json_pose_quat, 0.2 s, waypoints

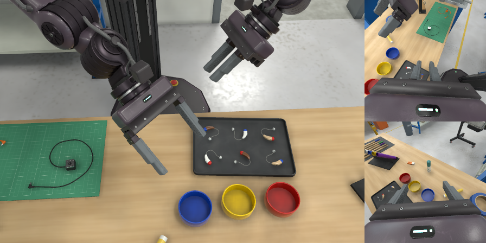R 562 -463 219, 82 0 -57, 0 -100 0, 92. L 486 -274 219, -30 -64 -71, -90 43 0, 20. Camera 756 -675 702, -39 43 -81, 74 67 0
{"right": {"position": [0.562, -0.463, 0.219], "rotation": [0.000, 0.886, 0.000, 0.463], "gripper": 0.092}, "left": {"position": [0.486, -0.274, 0.219], "rotation": [0.323, 0.492, -0.782, 0.204], "gripper": 0.020}}

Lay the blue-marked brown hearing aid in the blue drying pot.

{"right": {"position": [0.562, -0.464, 0.192]}, "left": {"position": [0.486, -0.274, 0.192], "rotation": [0.323, 0.492, -0.782, 0.203]}}
